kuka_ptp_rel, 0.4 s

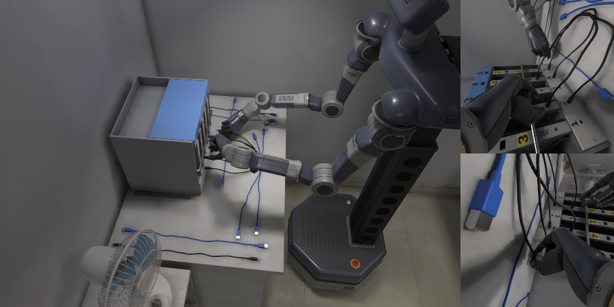R joints 0 18 9 60 59 -39 -140, 630 -169 32, 79 -17 -59, 22 97 2, 1, tips 15 35 124, 16 58 125, 7 44 65, -10 41 58, -21 40 53. L joints 1 30 -4 70 48 -61 -114, 638 71 149, 72 -7 -69, 5 100 -5, 9, tips 15 -29 124, 15 -64 125, 6 -43 74, -10 -40 66, -22 -39 59. Torso joints 630. Base. Camera 437 957 1234, 9 -63 -77, -99 -12 -2

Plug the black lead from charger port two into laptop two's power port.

R: PTP_REL {A1 0.64, A2 -0.45, A3 -0.08, A4 1.90, A5 -0.84, A6 -2.17, A7 0.81}
R: GRIP(0.0)
R: SET_middle({middle_x 0.1, middle_y 0.1, middle_z 1.4})
R: SET_ring({ring_x 0.4, ring_y 0.8, ring_z 0.9})
L: PTP_REL {A1 0.01, A2 -0.05, A3 0.00, A4 0.09, A5 -0.01, A6 -0.02, A7 0.01}
L: GRIP(9.6)
